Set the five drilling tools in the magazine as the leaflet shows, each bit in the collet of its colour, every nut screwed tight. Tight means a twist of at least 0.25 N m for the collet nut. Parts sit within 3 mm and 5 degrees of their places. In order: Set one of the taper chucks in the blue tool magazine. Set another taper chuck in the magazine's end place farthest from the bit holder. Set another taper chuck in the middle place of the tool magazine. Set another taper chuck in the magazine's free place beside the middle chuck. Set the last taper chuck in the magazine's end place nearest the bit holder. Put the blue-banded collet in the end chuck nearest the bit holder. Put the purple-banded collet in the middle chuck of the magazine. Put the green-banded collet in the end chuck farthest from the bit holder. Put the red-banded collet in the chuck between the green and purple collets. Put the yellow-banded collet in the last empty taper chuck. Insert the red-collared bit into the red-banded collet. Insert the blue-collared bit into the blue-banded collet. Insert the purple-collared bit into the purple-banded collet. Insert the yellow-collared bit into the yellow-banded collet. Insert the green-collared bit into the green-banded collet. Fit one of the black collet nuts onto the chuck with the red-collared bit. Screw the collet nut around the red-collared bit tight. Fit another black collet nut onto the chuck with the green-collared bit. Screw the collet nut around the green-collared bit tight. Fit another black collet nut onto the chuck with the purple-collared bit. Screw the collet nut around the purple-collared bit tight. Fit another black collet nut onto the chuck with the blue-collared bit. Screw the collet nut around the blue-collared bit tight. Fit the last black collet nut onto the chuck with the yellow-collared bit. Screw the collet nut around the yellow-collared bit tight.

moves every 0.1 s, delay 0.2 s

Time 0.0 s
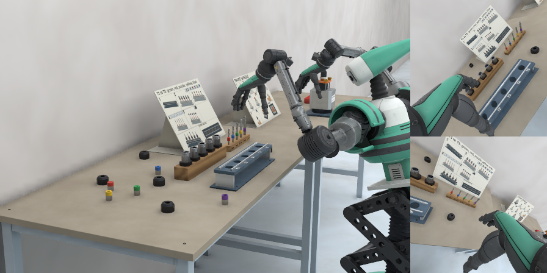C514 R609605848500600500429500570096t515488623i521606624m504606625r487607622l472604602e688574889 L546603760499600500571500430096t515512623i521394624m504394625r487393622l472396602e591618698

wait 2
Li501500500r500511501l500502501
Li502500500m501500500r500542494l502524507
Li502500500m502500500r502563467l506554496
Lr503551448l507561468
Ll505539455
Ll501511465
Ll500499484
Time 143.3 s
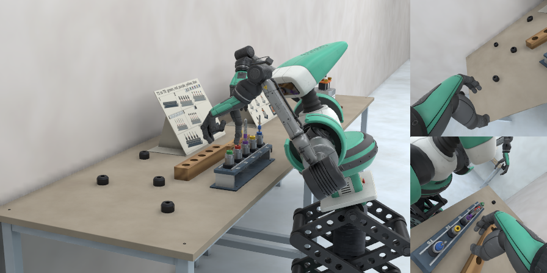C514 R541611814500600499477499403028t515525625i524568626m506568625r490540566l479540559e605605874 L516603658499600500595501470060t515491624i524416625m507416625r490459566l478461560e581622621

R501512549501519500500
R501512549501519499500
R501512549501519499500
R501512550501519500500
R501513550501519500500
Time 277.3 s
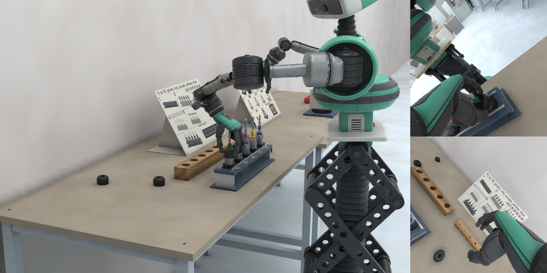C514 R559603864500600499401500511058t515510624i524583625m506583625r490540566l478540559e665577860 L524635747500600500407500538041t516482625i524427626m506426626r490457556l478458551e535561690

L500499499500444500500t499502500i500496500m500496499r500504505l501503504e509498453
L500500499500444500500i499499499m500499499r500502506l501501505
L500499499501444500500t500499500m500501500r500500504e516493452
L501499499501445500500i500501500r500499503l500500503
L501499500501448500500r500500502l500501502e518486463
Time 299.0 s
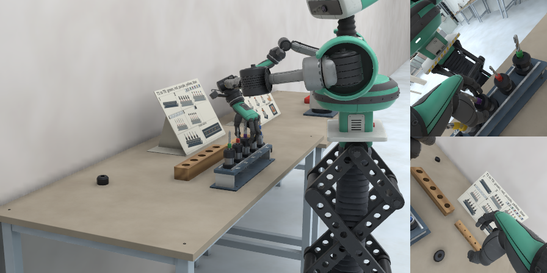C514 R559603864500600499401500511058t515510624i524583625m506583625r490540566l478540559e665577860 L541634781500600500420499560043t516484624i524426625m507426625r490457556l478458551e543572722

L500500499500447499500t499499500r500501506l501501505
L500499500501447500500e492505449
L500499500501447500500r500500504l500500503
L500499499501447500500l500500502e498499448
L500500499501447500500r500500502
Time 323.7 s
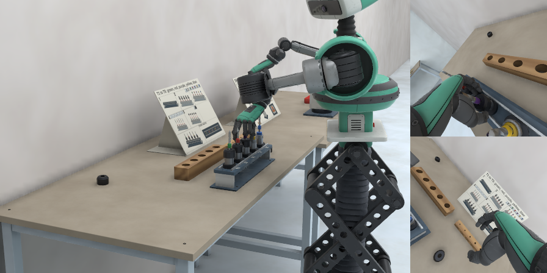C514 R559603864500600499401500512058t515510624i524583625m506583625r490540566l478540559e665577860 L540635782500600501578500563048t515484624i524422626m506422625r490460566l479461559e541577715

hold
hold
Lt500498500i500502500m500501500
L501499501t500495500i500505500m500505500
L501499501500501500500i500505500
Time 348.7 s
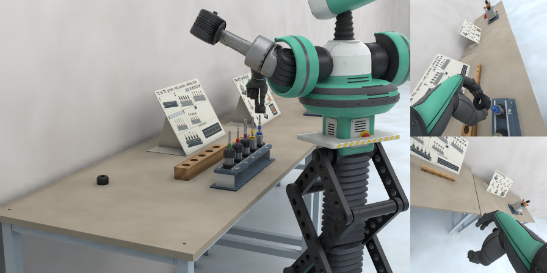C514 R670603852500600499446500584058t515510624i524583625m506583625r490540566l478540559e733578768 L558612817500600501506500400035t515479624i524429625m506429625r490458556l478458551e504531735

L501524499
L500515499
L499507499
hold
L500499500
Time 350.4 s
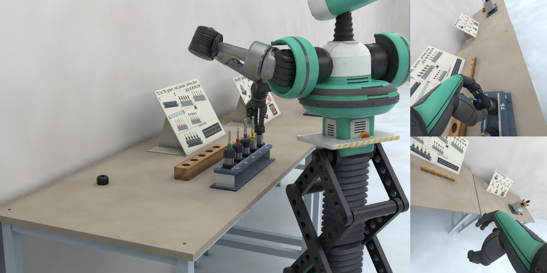C514 R670603852500600499446500584058t515510624i524583625m506583625r490540566l478540559e733578768 L558631816500600499506499400035t515479624i524429625m506429625r490458556l478458551e503543741

L500506499
L500506500
L500506500
hold
L500501499
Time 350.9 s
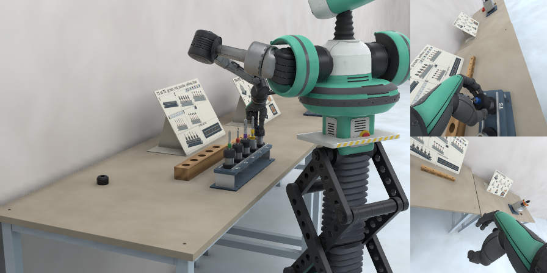C514 R670603852500600499446500584058t515510624i524583625m506583625r490540566l478540559e733577768 L558634816500600500506500400035t515479624i524429625m506429625r490458556l478458551e502546741

L500499499
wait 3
Lt500476493i498513497r500499500
hold
L501499499500510500500
L501500498499530500500
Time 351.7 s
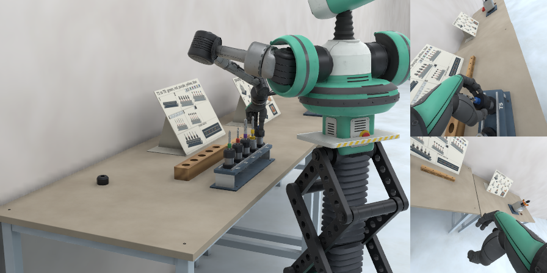C514 R670603852500600499446500584058t515510624i524583625m506583625r490540566l478540559e733577768 L558634816500600500506500400035t515478624i524429625m506429625r490458556l478458551e502547741

L501499498500539500500e503479496
L501499498501531499500
L501498499500522499500
L501498499500519500500e514477510
L500498500501517500500e506490504
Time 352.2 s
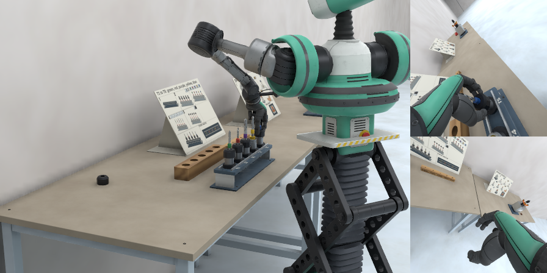C514 R669603852500600499446500584058t515510624i524583625m506583625r490540566l478540559e733577768 L558635816500600499460499408035t513478624i523429625m505428625r490457556l478458551e503540739

L500498500501517500500t503476494
L500499500500521501500e480539486
L499499499500527501500e478558483
L498499498500531500500e486555488
L498500498500536499500
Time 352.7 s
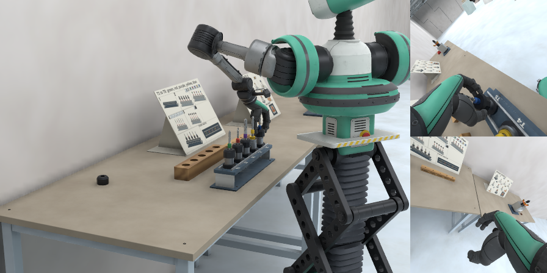C514 R670603852500600499446500584058t515510624i524583625m506583625r490540566l478540559e733577768 L558634816499600499430499429035t514479624i523430625m505429625r490457556l478458551e502542739

L499500499500544500500
L499500499500549500500
L499500499500551500500e522512534
L499500500500552501500
L499500500500552501500
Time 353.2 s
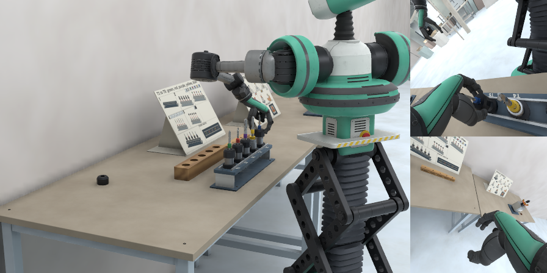C514 R670603852500600499446500584058t515510624i524583625m506583625r490540566l478540559e733578768 L558634816500600500401500488035t514479624i523429625m505429625r490457556l478458551e502563742

L499500500499552501500e535502538
L499499500500552501500e536495536
L499499500500552501500
L499499500500551501500e532494525
L499499501500551501500
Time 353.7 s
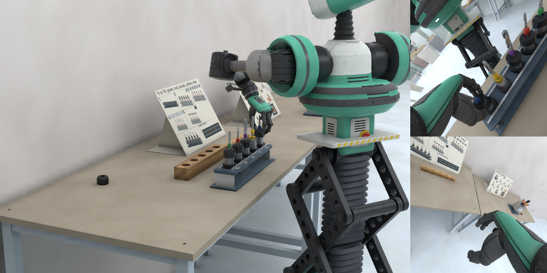C514 R670603852500600499446500584058t515510624i524583625m506583625r490540566l478540559e733577768 L558634816500600501434499575035t515479624i523429625m505429625r490457556l478458551e519565761

L499499501500552501500e522491514
L500499501500542501500
L500499501500522501500
hold
hold
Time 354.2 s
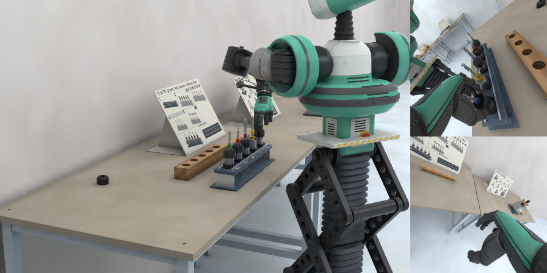C514 R670603852500600499446500584058t515510624i524583625m506583625r490540566l478540559e733577768 L557634816500600501521499598035t515479624i524429625m505429625r490457556l478458551e531562770

hold
Lt500486497i499507499m501507498
L500500500500498500500t500499500i500501500m500501500
L500500500500491500500t500501500i500499500m500499500
L499500500500482500500t500502500i500499500m500499500
L500500499500467500500t501502500i500498500m500498500e490504494
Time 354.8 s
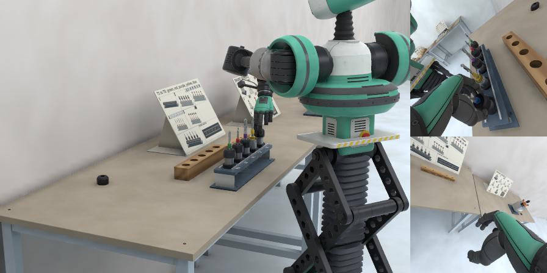C514 R670603852500600499446500584058t515510624i524583625m506583625r490540566l478540559e733577768 L557634816500600501520499598037t515480625i524428626m506428626r490457556l478458551e532561770

L500500499500453500500t501502500i500498500m500498500
L499500499500446500500t500505500i500495500m500495500r500501502l500501501e473504482
L499500499500444500500t500503500r500500504l500501503
L500499499501444499500r500501505l500501503e463500471
L501500499501445499500r500501503l501502506
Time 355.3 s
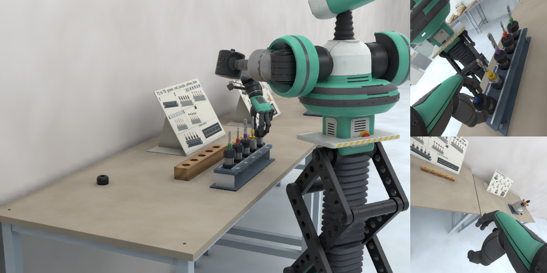C514 R670603852500600499446500584058t515510624i524583625m506583625r490540566l478540559e733577768 L557634816499600500448499585046t515484625i524424626m505423626r490458557l478459552e524564766

L500499499501445499500m501500500r500503504l500501503e464496463
L500500499500445499500r500502504l500500503
L500499499501444499500l500500502e471488460
L501499499501446499500r500500502l501501502
L502498500501453499500r500500502l501500501e486477475
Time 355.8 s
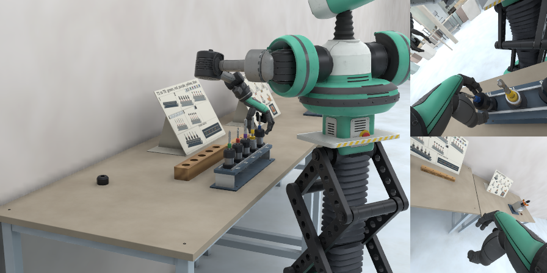C514 R670603852500600499446500584058t515510624i524583625m506583625r490540566l478540559e733577767 L558634816498600499400498500049t515485624i524422626m506421626r490460564l478460557e506563748

L502499500501460499500l501500501e495469488
L501499500501465500500l500500501
L501499500501471500500
L501498500500476499500
L501499499500479499500
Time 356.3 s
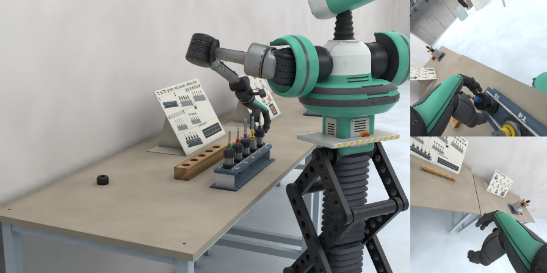C514 R670603852500600499446500584058t515510624i524583625m506583625r490540566l478540559e733577768 L558634816499600499430499429049t515485625i524422626m507421626r490460566l479461560e500549738

L501500499499480500500e505488503
L501500499499480500500
L500501500500474500500
L499500501500463500500e491527498
L499499501500453500500e501522509
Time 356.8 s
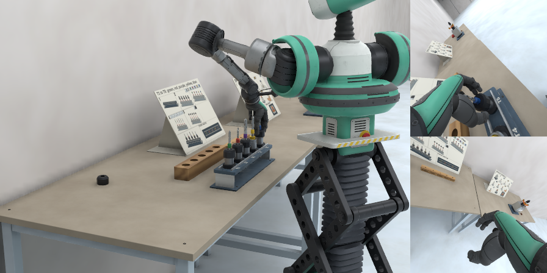C514 R670603852500600499446500584058t515510624i524583625m506583625r490540566l478540559e733578768 L558635816499600498458498409049t515485625i524422626m507421626r490460566l479461560e503539740

L500499502500448501500
L500499502500446501500e519512532
L500501501500445501500
L500500500500445501500e527513536
L500501499499444501500
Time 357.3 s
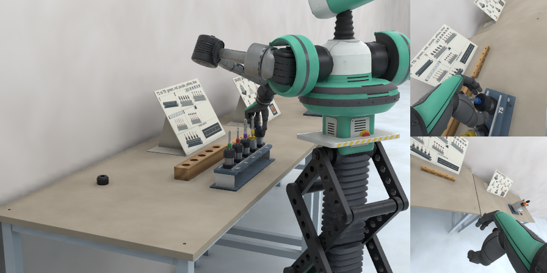C514 R670603852500600499446500584058t515510624i524583625m506583625r490540566l478540559e733577767 L558634817501600500549499413049t515485625i524422626m507421626r490460566l479461560e505550746

L500500500498444501500e530517531
L500500499498445500500
L501501499499452501500
L501501499499472501500
L500500499499491500500e506500504
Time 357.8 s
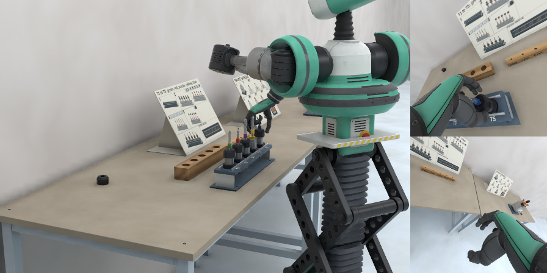C514 R670603852500600499446500584058t515510624i524583625m506583625r490540566l478540559e733578768 L557634817501600501600499495049t515485625i524422626m507421626r490460566l479461560e519559762

hold
hold
L501501499t500496500i500504500m500505500
L502500499t500495500i500505500m500506500
Lt500495500i500505500m500506500
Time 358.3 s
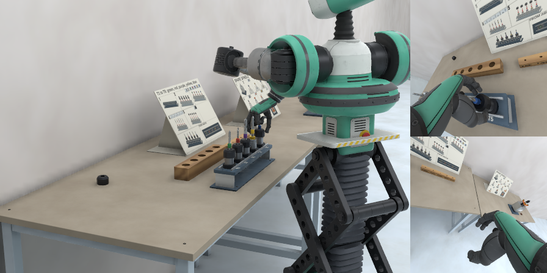C514 R670603852500600499446500584058t515510624i524583625m506583625r490540566l478540559e733577768 L557634817501600500599499511048t515485625i524422626m507421626r490460566l479461560e523561765

L500500500500501500500t500495500i500506500m500506500
Lt500496500i500506500m500501500
L500500500500504500500t500499500i500501500m500502499
L501500500500522500500t501489498i499504499m500506498r500499498l500500499
L501500500500541500500t501479495i499509497m499511496r500500497l501500497
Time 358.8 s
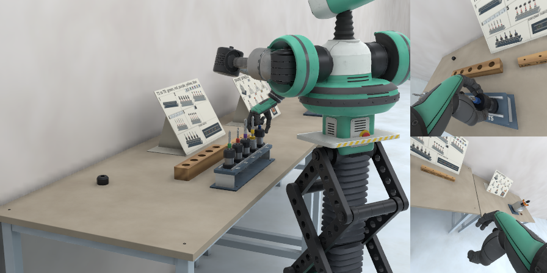C514 R670603852500600499446500584058t515510624i524583625m506583625r490540566l478540559e733577768 L558634817501600500600499510038t515481625i524429626m506427626r490460566l479461560e523561765

L500499499500551500500t501474492i498513496m499514495e475481479
L500499499500553499500t501475493r500500497l501499497
L500499499500552499500t501474493i498514497m500514496r500500497l501500497e471482469
L501499499501552499500t500475493r500500497
L501499499501552499500r500500497l500500498e476487466
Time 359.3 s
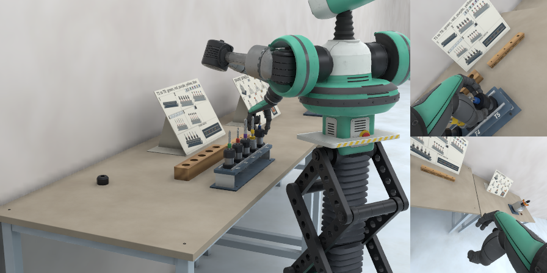C514 R670603852500600499446500584058t515510624i524583625m506583625r490540566l478540559e733577768 L558635817501600499582499443035t516478624i523429625m506428625r490460563l479461557e513555757

L501499499501553499500
L501499498500553499500r500500497l500500498e485485472
L501499498500550499500
L500498499501538499500r499499498l500499498
L500498499501526499500e506478501
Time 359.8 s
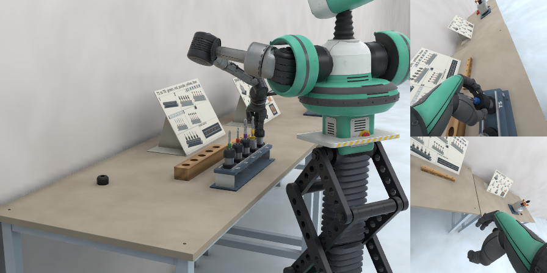C514 R669603852500600499446500584058t515510624i524583625m506583625r490540566l478540559e733577767 L558635816499600498490498401035t515478624i523429625m506428626r491460558l479461553e502548740

L501498500500521499500
L500498500500520500500m500515495r500498499l500499499e510482508
L499498501501519500500e499503500
L500498501501521500500e487528491
L500499500500525500500e483546487
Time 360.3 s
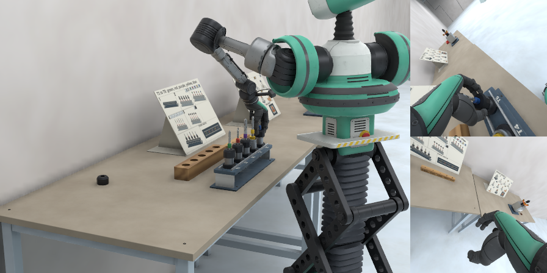C514 R670603852500600499446500584058t515510624i524583625m506583625r490540566l478540559e733577768 L558635816499600499445499416035t515479624i523430625m506429626r490458557l478459551e505537741

L499499499500527500500e487548489
L499499499500529500500e494542495
L499499499500537500500
L499499499500546500500
L499500499500551500500
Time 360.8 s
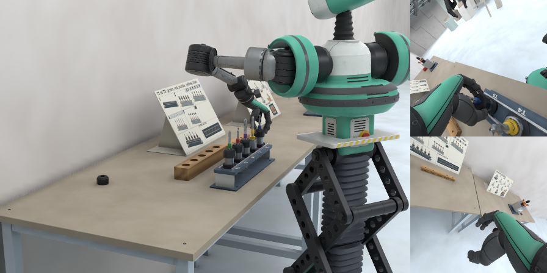C514 R670603852500600499446500584058t515510624i524583625m506583625r490540566l478540559e733577768 L558635816499600500412499452035t515479624i523430626m506429626r490458556l478459551e499557737

L499500499500553500500e525510537
L499499500500553500500
L499499500500553501500
L500500500500553501500e536499536
L500499500500553501500e537492534
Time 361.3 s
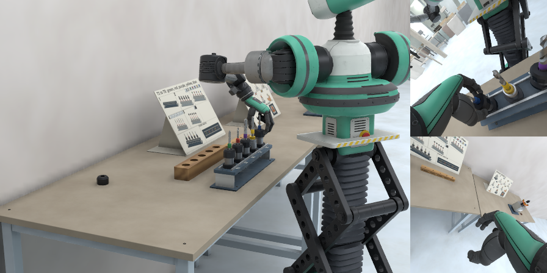C514 R669603852500600499446500584058t515510624i524583625m506583625r490540566l478540559e733577768 L558634816500600501410500543035t515479624i523430625m506429626r490458556l478459551e509566752

L500499500500553501500
L500499500500553501500e530494522
L500499500500553502500
L500499500500550502500e519490512
L500499500500533501500t499474493i499512497m500513496r500499499l500499500
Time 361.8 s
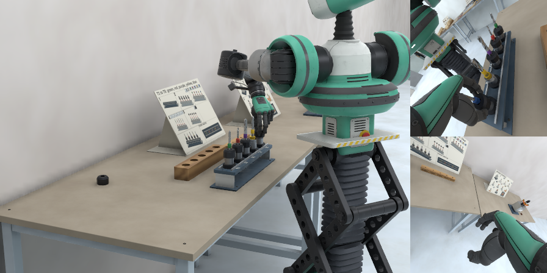C514 R669603852500600499446501584058t515510624i524583625m506583625r490540566l478540559e733577768 L558635816501600501485499599035t516479624i523430625m506429626r490458556l478459551e527564767

L500499500500513501500
hold
hold
hold
hold
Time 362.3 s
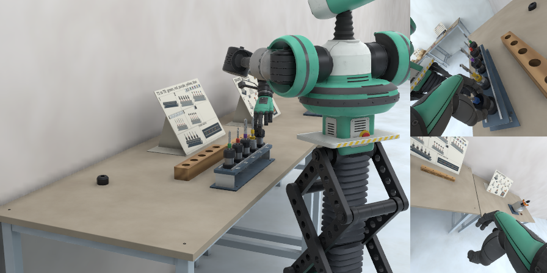C514 R669603852500600499446500584058t515510624i524583625m506583625r490540566l478540559e733577768 L558635816501600500524500597035t515479624i524430625m506429626r490457556l478458551e532562770

Lt500486497i499506499m500507498
L500499499501499500500t501500500i500501500m500501500
L500499499500492500500t500501500i500499500m500499500
L500499500500482500500t500501500i500498500m500498500
L501500500500466500500t500501500i500497500m500498500e491505494
L500500499500452500500t500502500i500497500m500497500
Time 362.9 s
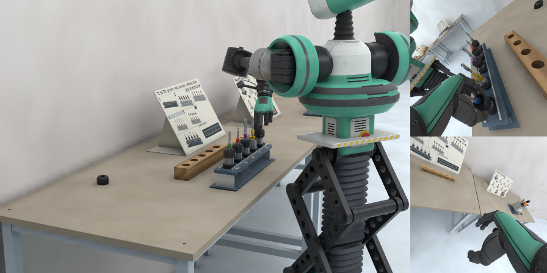C514 R670603852500600499446500584058t515510624i524583625m506583625r490540566l478540559e733577768 L558634816500600500515500599039t515482625i524429626m507427626r490457556l478458551e531562770

L499500499500446500500t500505500i499493500m500494500r500502504l501502502
L499500499500445500500i499495499m500496499l500501502e468503477
L499499499500444500500t501501500i500497500r500502507l500501504
L499499499501444500500l500501503e462498466
L499500500501445499500r500501504l501503504
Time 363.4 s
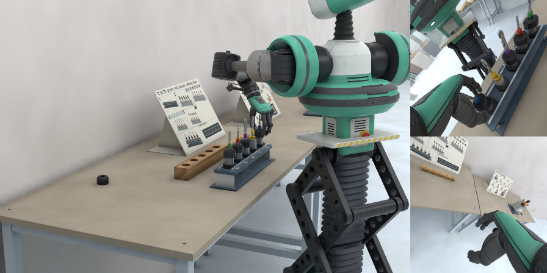C514 R670603852500600499446500584058t515510624i524583625m506583625r490540566l478540559e733577768 L558634816499600500440499580049t514485625i524422626m507422626r490459559l478459552e521565763

L500499500501445499500r500500502l501502503e467493460
L500499499501444499500r500500502l501501503
L500499499501446499500r500500502e477483465
L501500500501453499500
L501499501501460500500l500499501e493472486
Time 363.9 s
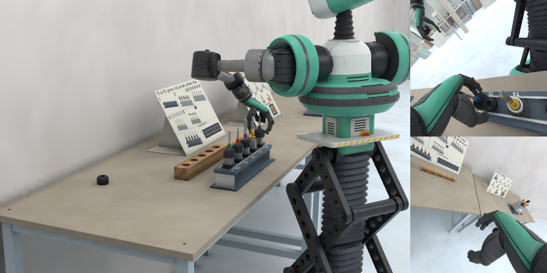C514 R669603852500600499446500584058t515510624i524583625m506583625r490540566l478540559e733577767 L558634816498600499402498480048t515485625i524422626m507422625r490460565l479462558e503562744

L501498501501464500500e500463495
L501498500501469499500
L501498499501473499500e506474503
L501500498500475500500
L501500499499476500500
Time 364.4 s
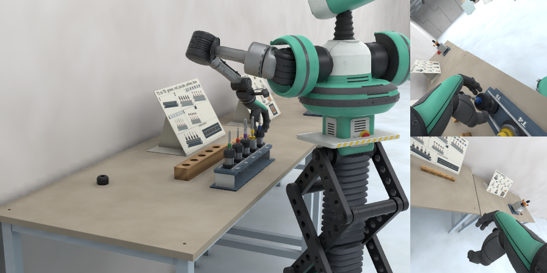C514 R670603852500600499446500584058t515510624i524583625m506583625r490540566l478540559e733577768 L558634816499600499437499423048t515485625i524422626m507422625r490460566l479461559e500547738

L500501500499471500500
L499501501500463500500
L499499501501456500500
L499499501500451501500e508516519
L500499502500447501500
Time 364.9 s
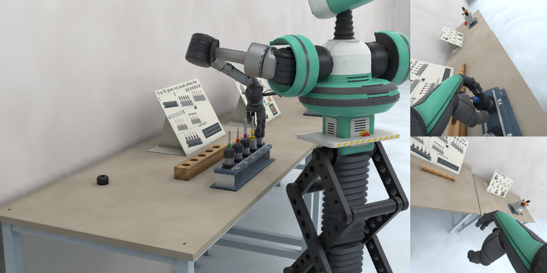C514 R669603852500600499446500584058t515510624i524583625m506583625r490540566l478540559e733577767 L558635816500600499489499401048t515485625i524422626m507422625r490460566l479461559e500548737

L501500502500445501500e523510537
L500500501500444501500
L499500500499444501500e530515536
L500501499498444501500
L500500499498444501500e531519528
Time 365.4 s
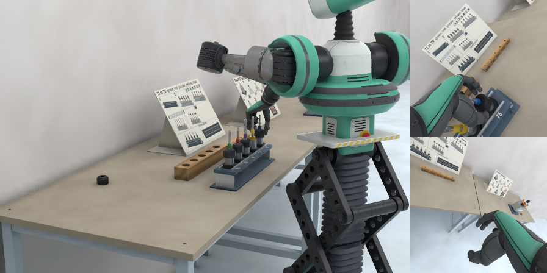C514 R670603852500600499446500584058t515510624i524583625m506583625r490540566l478540559e733577768 L557634817501600501577499436048t515485625i524422626m507422625r490460566l479461559e509556752

L500500498499448501500e528515522
L501500498499468500500
L501501499499488500500
L500500499e503498503
hold
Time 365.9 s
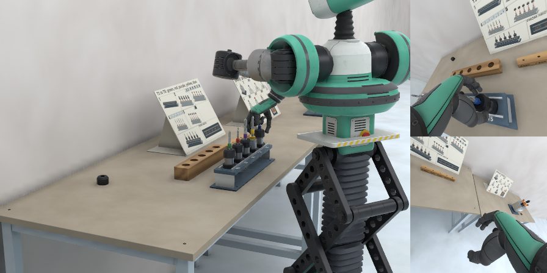C514 R670603852500600499446500584058t515510624i524583625m506583625r490540566l478540559e733577767 L557634817501600501599499510048t515485625i524422626m507422625r490460566l479461559e522564764

hold
L501500500t500497500i499504500m500503500
Lt500495500i499506500m500505500
L500500500500501500500t500495500i500506500m500505500
L500500500t500495500i500506500m500505500
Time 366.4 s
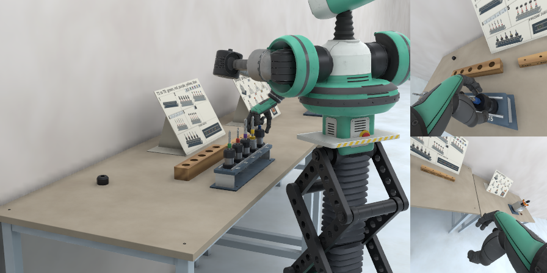C514 R670603852500600499446500584058t515510624i524583625m506583625r490540566l478540559e733577768 L558634817501600500599499511045t515483625i524424626m507423625r490460566l479461559e522564764

L500500500500501500500t500501500i500506500m500505500
L500500500500504500500t500501500i500501500m500502500
L500500500500522499500t500489498i499506498m500504498r500500499
L501500500500541499500t501478495i499510497m499507497r500500497l500500497e481484486
L501499500500551500500t502472492i498514496m499512495
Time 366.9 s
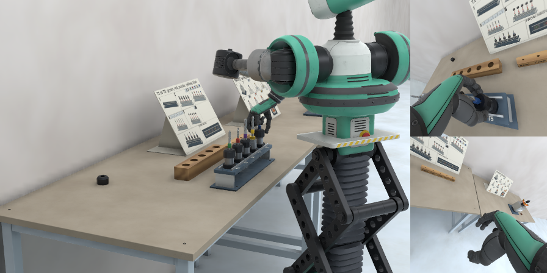C514 R669603852500600499446500584058t515510624i524583625m506583625r490540566l478540559e733577768 L557635817501600500600499504039t515482625i524428626m507428626r490460566l479461559e522563764

L501499500500552500500t501474493m500513496r500500497l501500497
L500499500501552500500i498514496m500513496r500500497l501499498e474483471
L500499499501552499500l501499498
L500499499500552499500i499514497r500500497l500500498
L500499499500552499500r500500497l500500498e479487467
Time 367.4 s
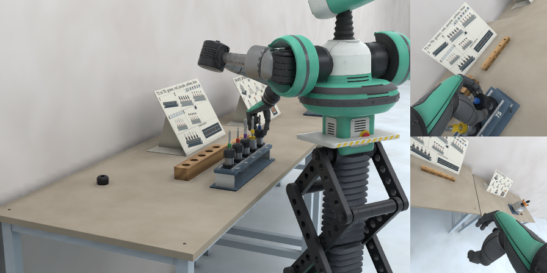C514 R670603852500600499446500584058t515510624i524583625m506583625r490540566l478540559e733577768 L558635817500600499570499429035t516479624i523430625m506429625r490460562l479460556e510555753

L500499499501553499500
L501499498501550499500r500499498l500499498
L500498499501539499500e501477493
L500498500500527499500
L500498500500521499500r499499499l500499499e512472509
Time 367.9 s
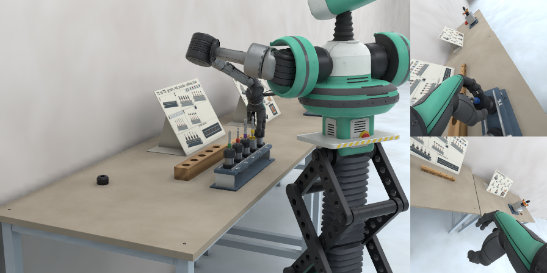C514 R669603852500600499446500584058t515510624i524583625m506583625r490540566l478540559e733578768 L558635816499600499474499403035t515479624i524430626m505429625r491460558l479459552e500548738

L500498500500520500500e509481507
L499498501501520500500e498505499
L499498501501522500500r500499499e486532490
L499499500500525500500e485545488
L499499499500527500500e490546491
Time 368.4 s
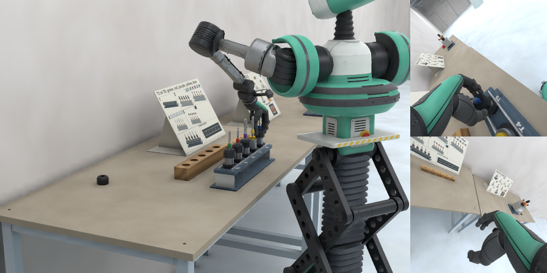C514 R670603852500600499446500584058t515510624i524583625m506583625r490540566l478540559e733577768 L558635816499600499438499421035t516479624i524431626m505429625r490459557l478458551e503540740

L499499499500531500500e496543496
L499500499500539500500
L498500499500548500500
L498500499500552500500
L499500500500553500500e526509537
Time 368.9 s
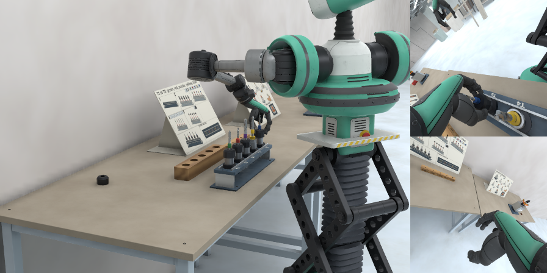C514 R670603852500600499446500584058t515510624i524583625m506583625r490540566l478540559e733577767 L558635816499600500404499471035t516479624i525430626m505429625r490458556l478458551e500562738

L499500500500553501500
L499500500500553501500
L499500500499553501500e537497536
L499499500499553502500
L499499501500553502500e534491526
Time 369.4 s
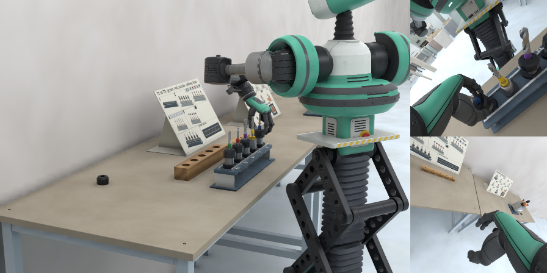C514 R670603852500600499446500584058t515510624i524583625m506583625r490540566l478540559e733577768 L558635816501600501422500563035t516479624i524431626m505429625r490458556l478458551e514568756

L499499501500553501500
L499499501500553501500e524490515
L499499501500548502500
L499499501500530502500
hold
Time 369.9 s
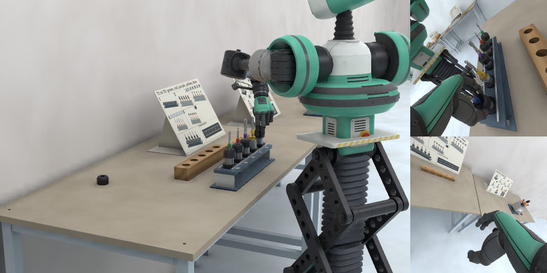C514 R669603852500600499446500584058t515510624i524583625m506583625r490540566l478540559e733577768 L558635816502600501507499600035t516479624i525430626m505429625r490458556l478458551e529564769

hold
hold
hold
L500499500t500482496i498510498m501509498r500499500
L500499500501498500500t500495499i499503499m500503499r500499500
L500499500501491500500t500501500i500499500m500499500r500501500
